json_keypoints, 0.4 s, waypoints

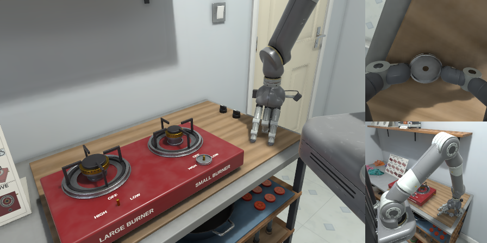R 524 56 834, -3 1 -100, -83 55 3, 37, tips 0 -32 158, 30 114 166, 0 29 159, -30 114 166. Base. Camera -275 455 1289, 90 -8 -43, -12 -99 -6
{"arm": {"points": [527.5, 54.4, 953.6, 548.2, 40.4, 832.8, 500.5, 71.8, 834.5], "thumb": [0.0, -31.8, 157.5], "index": [30.3, 113.7, 165.6], "middle": [0.0, 28.6, 159.3], "ring": [-30.3, 113.9, 165.6]}, "base": [0.0, 0.0, 0.000]}

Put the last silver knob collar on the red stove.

{"arm": {"points": [527.2, 54.0, 954.6, 541.4, 44.3, 834.1, 507.2, 66.8, 835.2], "thumb": [0.0, -29.0, 156.5], "index": [30.3, 108.1, 169.4], "middle": [0.0, 24.2, 157.6], "ring": [-30.3, 107.8, 169.0]}}
